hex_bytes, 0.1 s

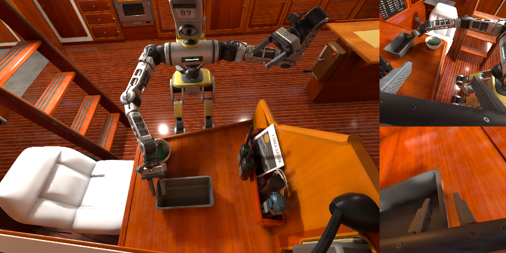R -174 789 215, 19 59 -78, -96 27 -3, 40. L 273 403 630, -80 56 -21, -20 8 98, 110. Camera 1617, -3 81 59, 100 4 0

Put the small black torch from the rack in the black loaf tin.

801801805800800800FFF800800800800800800000
